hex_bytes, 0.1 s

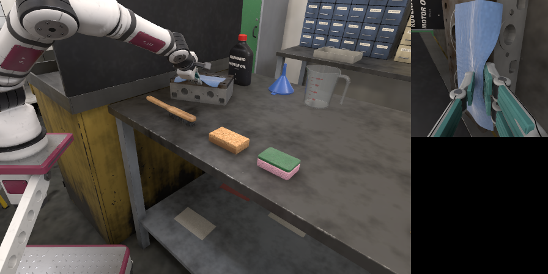R -32 316 995, 23 61 76, -18 79 -59, 13. Camera 1281, 1 50 86, 100 -1 0

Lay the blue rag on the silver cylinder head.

80280D803800800800E4F
